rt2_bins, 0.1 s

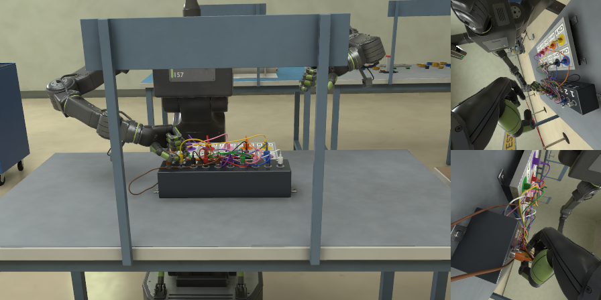R 499 10 107, 48 76 -44, -83 55 4, 1, tips 18 34 107, 18 55 109, 6 46 62, -10 44 56, -22 42 50. L 397 371 271, 67 -56 -49, 64 77 0, 13, tips 18 -27 106, 17 -67 108, 6 -43 74, -10 -40 66, -22 -39 59. Base. Camera 1732 176 530, -95 -4 -31, -3 100 -2

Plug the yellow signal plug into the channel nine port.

0 128 128 127 128 128 128 255 128 128 128 128 128 128 128 128 128 128 128 128 128 128 128 128 128 128 128 128 128 221 128 128 128 128 128 128 128 128 128 128 128 128 128 128 128 128 128 128
